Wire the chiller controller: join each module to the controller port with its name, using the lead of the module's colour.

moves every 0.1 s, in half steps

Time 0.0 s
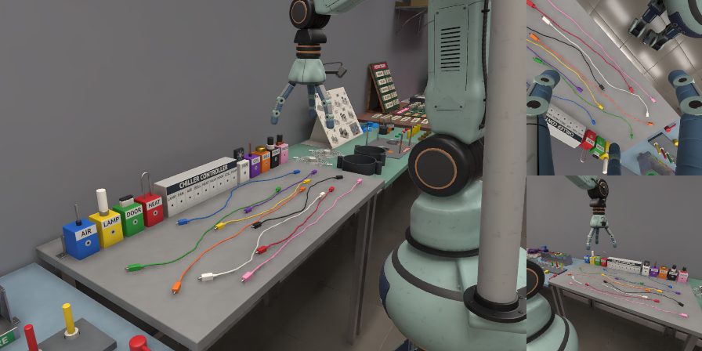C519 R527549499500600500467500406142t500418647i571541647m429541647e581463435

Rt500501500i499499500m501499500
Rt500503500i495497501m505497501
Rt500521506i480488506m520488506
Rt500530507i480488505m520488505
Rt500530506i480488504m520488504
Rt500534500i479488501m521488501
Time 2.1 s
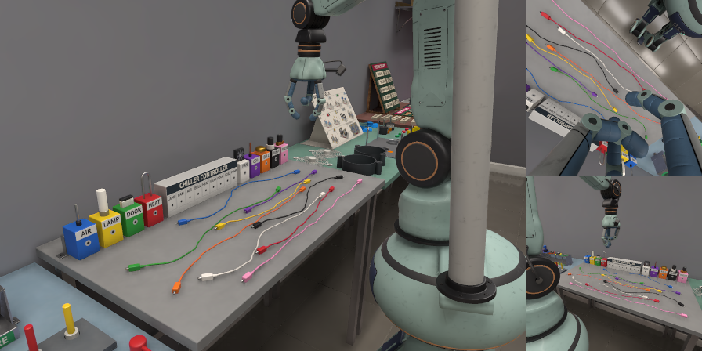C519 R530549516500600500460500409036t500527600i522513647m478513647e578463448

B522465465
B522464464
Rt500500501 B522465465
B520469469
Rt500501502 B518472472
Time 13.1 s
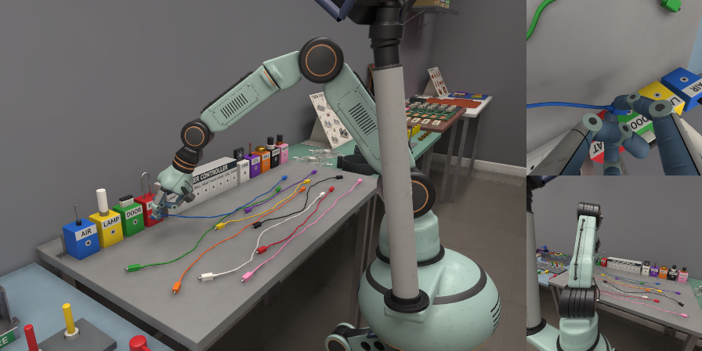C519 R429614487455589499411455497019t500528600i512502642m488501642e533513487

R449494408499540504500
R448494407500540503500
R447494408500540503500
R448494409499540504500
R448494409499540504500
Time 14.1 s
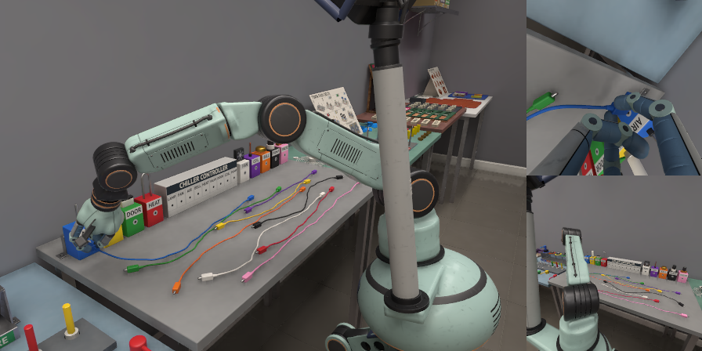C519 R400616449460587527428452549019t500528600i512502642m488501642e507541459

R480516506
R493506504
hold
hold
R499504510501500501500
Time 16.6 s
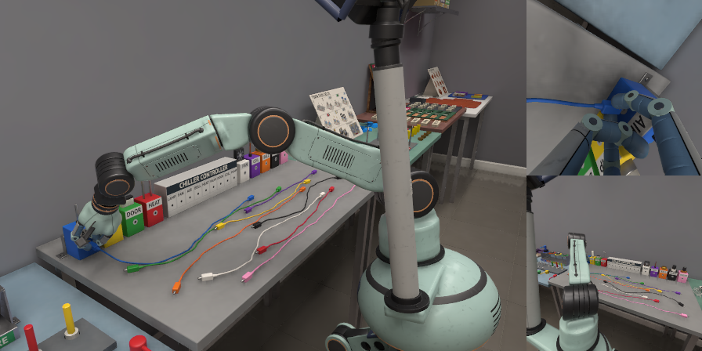C519 R393623466457585531430447548018t500528600i513498641m489500641e503548464

hold
hold
R501500501
R506500497
R508498488
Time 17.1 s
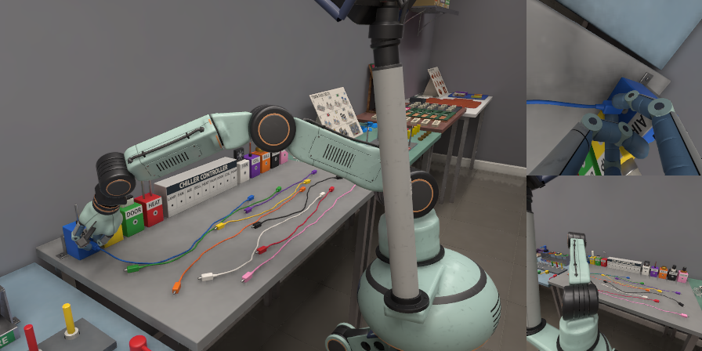C519 R394623465456585531430447548019t500528600i513499642m490502641e503548464

R509496481
R505494474
R499492472
R495496479
R495496487
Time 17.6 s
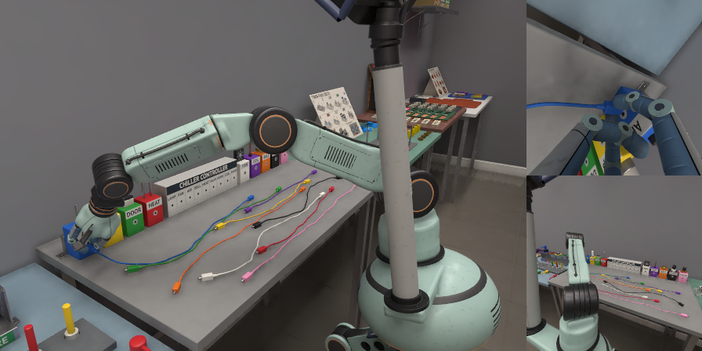C519 R394622459457585531430447548019t500528600i512500642m489503642e503548461

hold
R500500497
hold
hold
R511488494
R527478489499500499500
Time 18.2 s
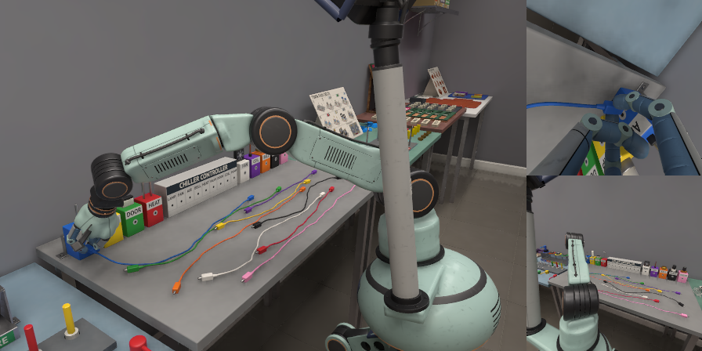C519 R394622459457585531430447548019t500528600i512500642m489503642e504547461

R555476494496500496500
R579486503494500492500
R591500512494500492500
R588514515494500492500
R574528515494502492500
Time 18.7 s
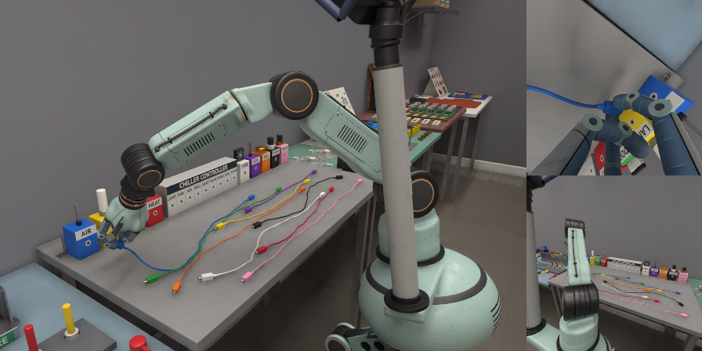C519 R414619459461588527428452550019t500528600i512500642m489503642e515528466

R553538511496502493500
R530542506497500494500
R511538503497500494500
R501526501
R499514499
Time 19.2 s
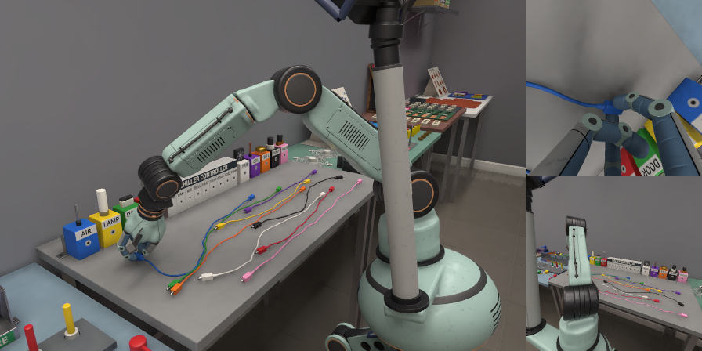C519 R422629461465590524426457552019t500528600i512500642m489503642e516527468

R500506500
hold
hold
hold
Ri500503498m500502498
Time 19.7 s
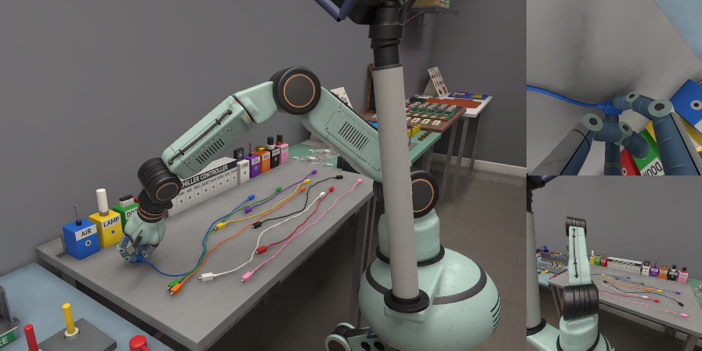C519 R422629461465590524426457552019t500528600i512500642m489503642e516528468

Ri508505499m492505499
hold
Ri509504498m492504498
Rt500500501i506505501m493504501
Ri500504504m499502504
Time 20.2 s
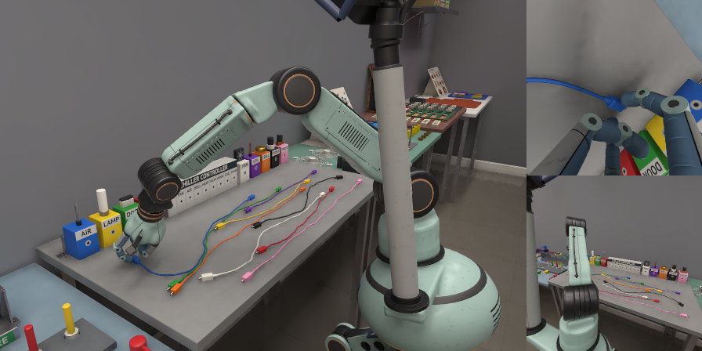C519 R422629461465590524426457552033t500528601i522506640m479509640e516528468

Rt500500502i494502503m505500503
Ri493500503m506499503
Ri496501503m503500503
hold
Ri500501502
hold
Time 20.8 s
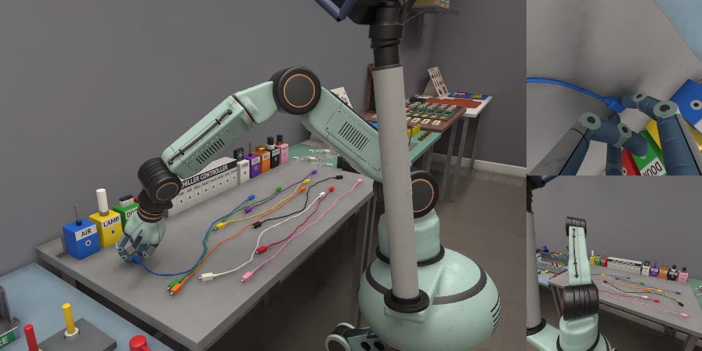C519 R422629461465590524426457552029t500528602i517509646m483510646e516528468

hold
R501500496500508500500
R504500490500516500500
R505500486500522500500
R508500486500524500500
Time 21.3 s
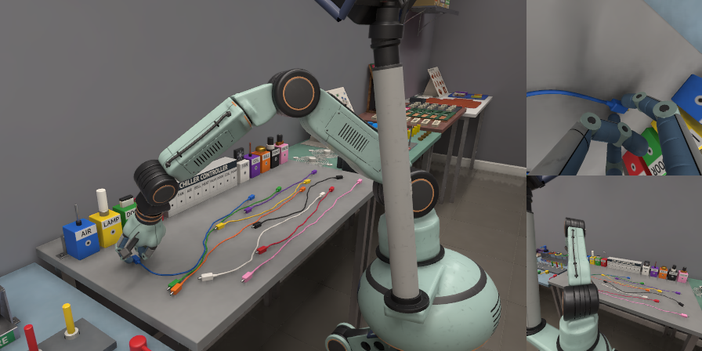C519 R423629459468590528433457561029t500528602i517509646m483510646e515529466

R507500487500524500500
R505500491501520499500
R503500494
R503500497500502500500
R500500500
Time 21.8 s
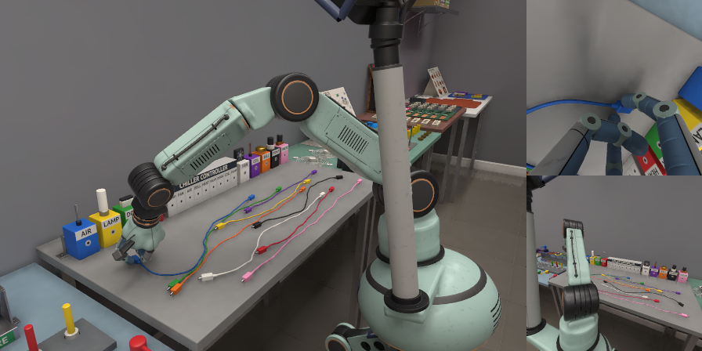C519 R424629457472590532440457568029t500528603i517509646m483510646e514531463

hold
Ri492496500m509495500
Ri483490490m517490490
Ri483490490m517490490
Ri482491489m518491489
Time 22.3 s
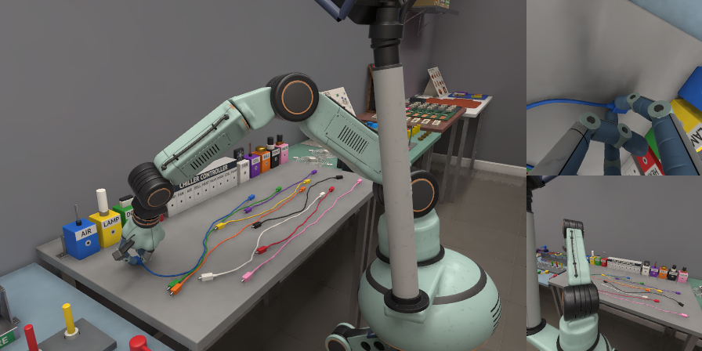C519 R424629457472590532440457568019t500528602i512502644m488501643e514531463

Ri481496489m519496489
Ri479500488m521500488
hold
Rt500500499
hold
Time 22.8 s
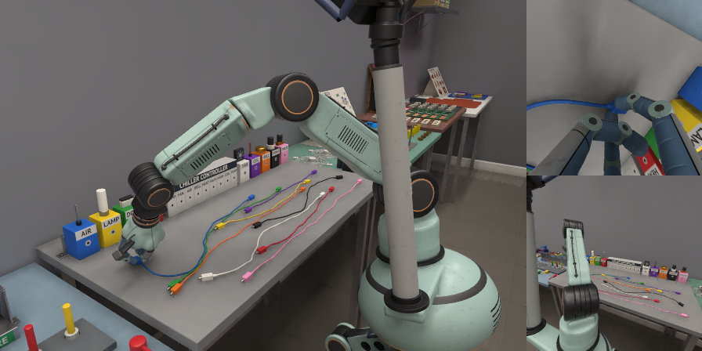C519 R424629457472590532440457568019t500528602i512502643m489502643e514531463

hold
hold
R497484500
R490466499500496500500
R477446495503488503500
R460432493506482505500
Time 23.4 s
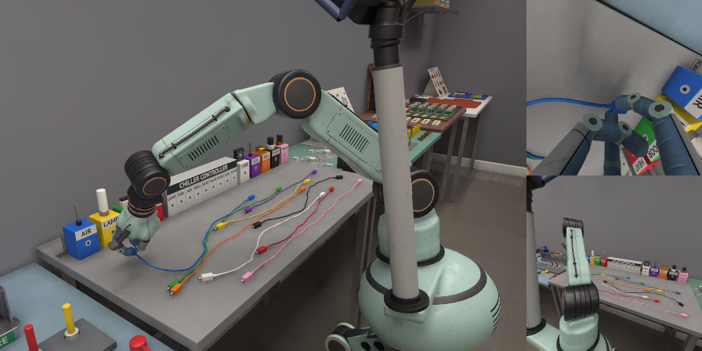C519 R421620456469590532437456564019t500528602i512503643m489502643e515529463

R440442488507478507500
R427464484506478508500
R422490489506478508500
R428512498504480507500
R444530507503486506500
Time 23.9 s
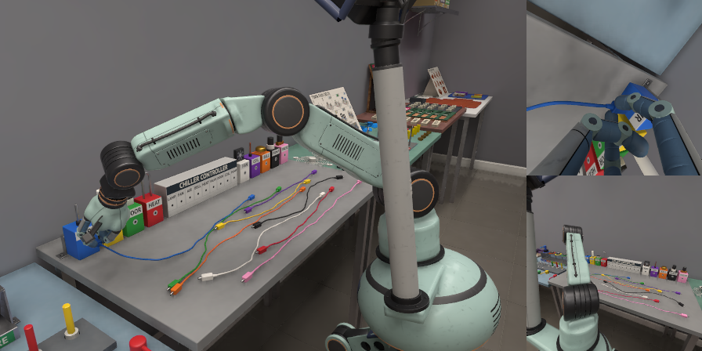C519 R402616454458586529429449548019t500528601i512503643m489502643e509538461

R461536512502492504500
R478528512
R489518509
R494508503
hold
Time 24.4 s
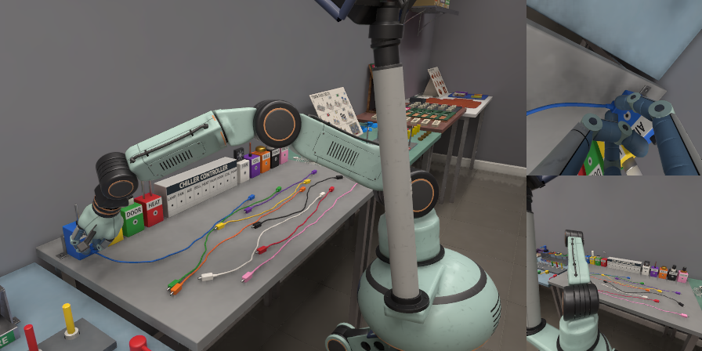C519 R397621456456585528428448546019t500528602i512503643m489502643e505544461

hold
hold
R505502513
R509504522501498501500
R506504528
R502504524
